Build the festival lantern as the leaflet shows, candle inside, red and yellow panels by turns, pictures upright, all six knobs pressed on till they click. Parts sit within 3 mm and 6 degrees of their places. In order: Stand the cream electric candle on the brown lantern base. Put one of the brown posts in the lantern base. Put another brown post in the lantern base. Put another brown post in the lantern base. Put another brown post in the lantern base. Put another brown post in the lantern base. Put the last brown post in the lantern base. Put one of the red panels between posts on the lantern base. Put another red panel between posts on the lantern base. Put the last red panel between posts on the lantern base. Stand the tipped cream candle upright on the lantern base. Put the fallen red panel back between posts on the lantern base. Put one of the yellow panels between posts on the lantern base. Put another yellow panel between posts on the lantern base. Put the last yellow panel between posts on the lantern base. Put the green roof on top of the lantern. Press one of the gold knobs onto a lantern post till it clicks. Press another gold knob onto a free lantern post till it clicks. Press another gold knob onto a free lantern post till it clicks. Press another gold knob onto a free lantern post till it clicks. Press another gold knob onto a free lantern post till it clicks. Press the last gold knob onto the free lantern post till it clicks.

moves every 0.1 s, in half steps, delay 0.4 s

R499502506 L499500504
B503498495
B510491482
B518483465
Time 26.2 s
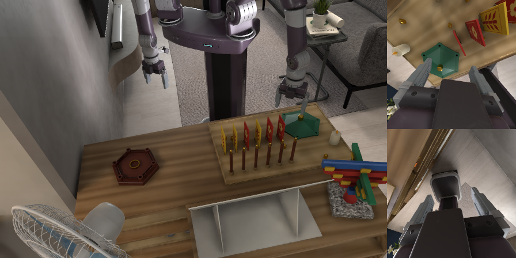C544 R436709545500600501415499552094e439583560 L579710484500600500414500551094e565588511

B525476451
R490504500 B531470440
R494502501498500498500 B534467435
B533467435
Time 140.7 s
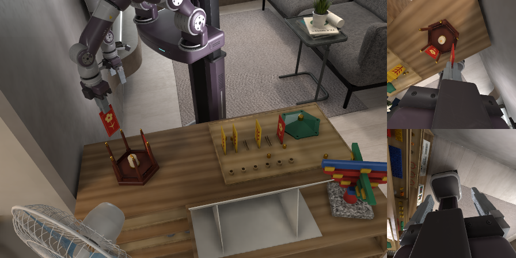C544 R385709565500600501437499578094e391583577 L398677460501600500417501556003e441584505

L501582504
L501560504
L501538504
L501526506
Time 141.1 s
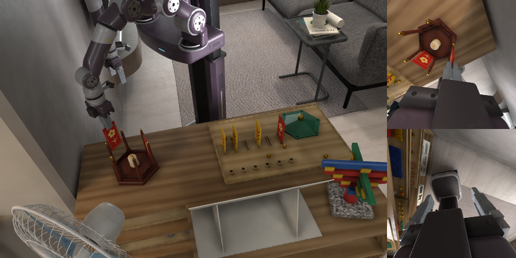C544 R385709565500600501437499578094e391583577 L396697461501600500417500556003e436593502

L501518506
L501512504
L501506504
hold
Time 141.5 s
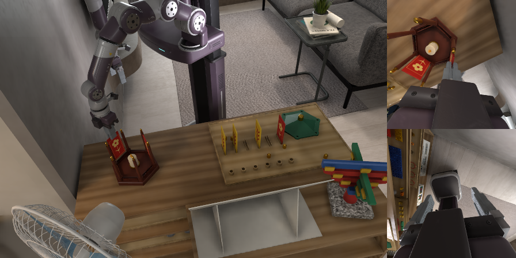C544 R385709565500600501437499578094e391583577 L396708461500600500417500556003e433602499

hold
L504506503
L508510501
L508516503
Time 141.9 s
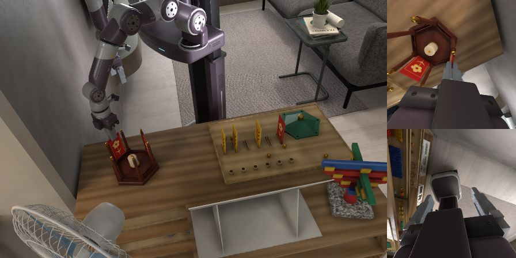C544 R385709566500600501437499578094e391583577 L396710461500600500417500556003e433603499

L505524505500500500500
L503530505
L504536503
L502536500
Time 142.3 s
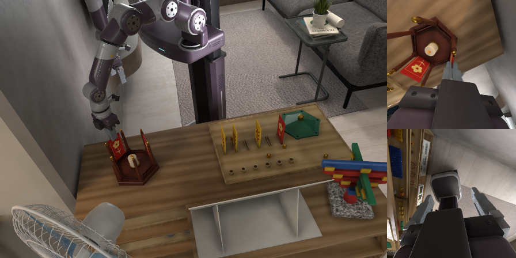C544 R385709566500600501437499578094e391583577 L396710461499600499417500556003e433603498

hold
hold
hold
L504514503
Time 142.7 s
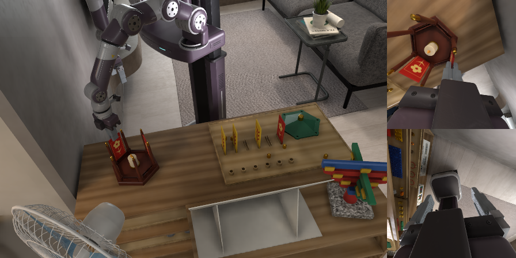C544 R385709566500600500437499578094e391583576 L397711461499600500417499556004e433605498

L502506502
L499502504
L499500506
L497498506
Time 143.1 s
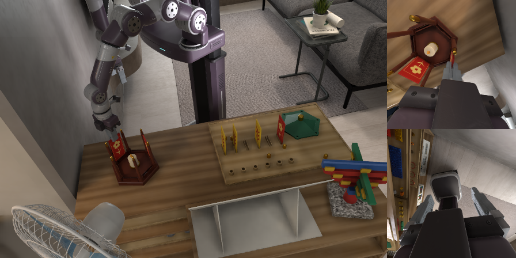C544 R385710566500600501437499578094e391583576 L397712461499600500417499556003e433605498

L495498505
L497498506
hold
hold
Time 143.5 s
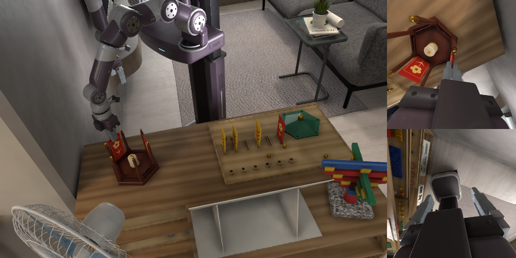C544 R385710565500600501437499578094e391583577 L396711461500600500417500556003e433604498

hold
L504496503502500498500
L506496503505500497500
L508498503505500497500
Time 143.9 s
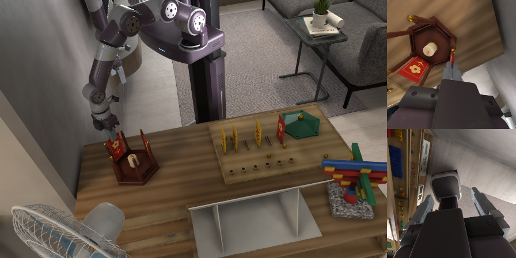C544 R385709565500600501437499578094e391583577 L396711461500600500417500556003e433604499

L506502503
hold
hold
L501500504500500500500
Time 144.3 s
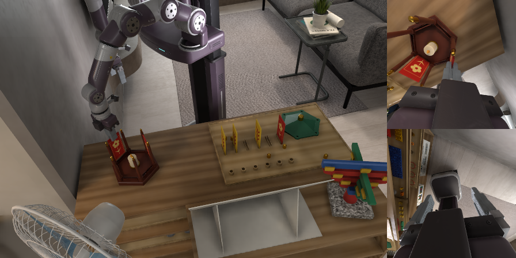C544 R385709565500600501437499578094e391583577 L396711461501600502417500556003e433604498

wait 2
L503500505
L505502505
L505508505
L503512507
L501514504500500500500
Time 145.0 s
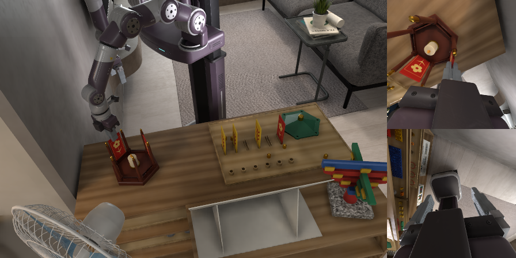C544 R385709565500600501437499578094e391583577 L396711461502600503417499557003e433605498

L501512504
L501508504
hold
hold
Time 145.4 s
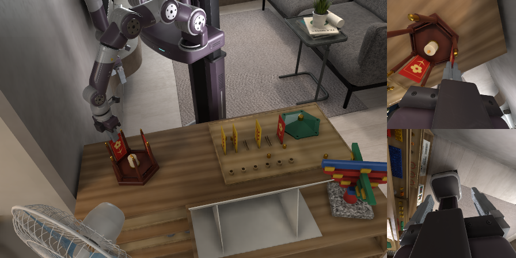C544 R385709565500600501437499578094e391583577 L397713461502600503417499556003e433606497

hold
hold
L501506504
L501512504
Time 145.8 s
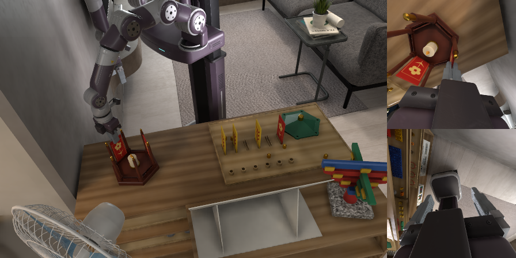C544 R385709565500600501437499578094e391583577 L397715461502600503418499557003e432607497

L501510504
L501508504500500500514
L501508504500500500507
hold
L502500502498500502500
